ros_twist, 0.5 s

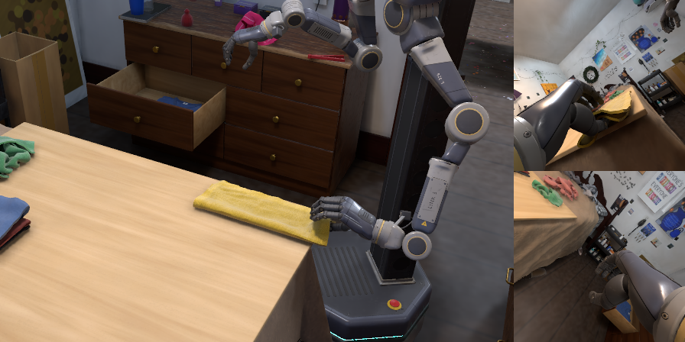R 434 -223 187, 25 -7 -97, 93 -26 25, 39, tips 15 20 124, 22 74 126, 4 74 125, -13 75 122, -28 77 109. L 294 411 48, 73 -44 -53, -45 27 -85, 30, tips 15 -25 124, 21 -70 125, 4 -71 125, -13 -67 122, -27 -70 109. Base. Camera 661 1556 943, -15 -83 -54, -99 14 5

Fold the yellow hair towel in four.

right_twist: {linear: {x: 0.000, y: 0.000, z: 0.000}, angular: {x: 0.00, y: 0.00, z: 0.00}}
right_gripper: {position: 0.039}
right_thumb: {thumb_x: 0.000, thumb_y: 0.000, thumb_z: 0.000}
right_index: {index_x: 0.000, index_y: 0.000, index_z: 0.000}
right_middle: {middle_x: 0.000, middle_y: 0.000, middle_z: 0.000}
right_ring: {ring_x: 0.000, ring_y: 0.000, ring_z: 0.000}
right_little: {little_x: 0.000, little_y: 0.000, little_z: 0.000}
left_twist: {linear: {x: -0.002, y: 0.001, z: -0.008}, angular: {x: 0.00, y: 0.02, z: 0.00}}
left_gripper: {position: 0.015}
left_thumb: {thumb_x: -0.002, thumb_y: -0.004, thumb_z: 0.002}
left_index: {index_x: 0.000, index_y: 0.014, index_z: 0.000}
left_middle: {middle_x: 0.000, middle_y: 0.016, middle_z: 0.000}
left_ring: {ring_x: 0.000, ring_y: 0.011, ring_z: 0.000}
left_little: {little_x: 0.000, little_y: 0.011, little_z: 0.000}
cmd_vel: {linear: {x: 0.000, y: 0.000}, angular: {z: 0.000}}
